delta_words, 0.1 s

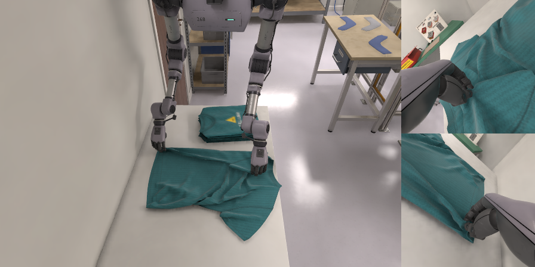R -271 1042 1037, 0 100 0, -7 0 -100, 0, tips 13 48 120, 21 56 125, 5 59 125, -11 52 122, -29 52 109. L 202 1038 845, 0 100 -1, 18 1 98, 0, tips 13 -45 122, 21 -58 125, 5 -58 126, -11 -52 121, -29 -53 109. Base. Camera 1868, -4 67 74, 100 6 0

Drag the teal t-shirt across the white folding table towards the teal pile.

R down 1t508531479i498477489m500487495r500500500l500500500 L down 1 near 1t508465478i498524488m500513493r500500500l500500500 B500500500
